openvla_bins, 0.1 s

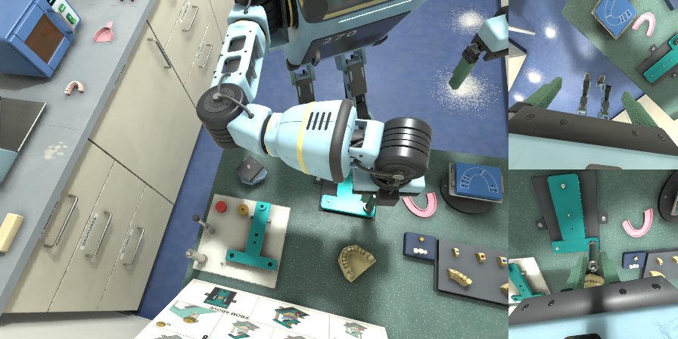R 249 56 632, 16 41 90, 98 2 -19, 28. L 440 -183 582, 15 40 90, -96 28 4, 110. Base. Camera 733, -15 -40 -90

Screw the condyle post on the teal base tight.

128 128 128 121 110 89 65 128 128 128 128 128 128 255 128 128 128
